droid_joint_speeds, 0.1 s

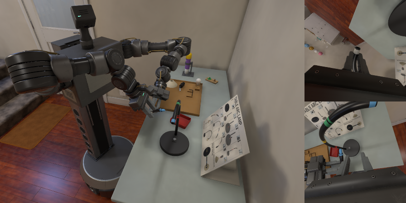R joints 126 24 -106 119 -56 2 -8, 522 -66 354, 40 33 -85, 34 -92 -19, 34. L joints 94 41 -96 130 -31 -14 -54, 469 27 270, 27 -78 -56, 78 52 -35, 15. Torso joints 707. Base. Camera 858 -532 863, -46 64 -62, 81 59 0

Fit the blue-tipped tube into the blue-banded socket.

[0.00, 0.02, 0.00, 0.06, 0.00, -0.03, 0.03, 0.70, -0.45, -0.44, 0.16, -0.17, 0.59, -0.73, -0.08, 1.00, 0.009, 0.000, 0.000, 0.00]
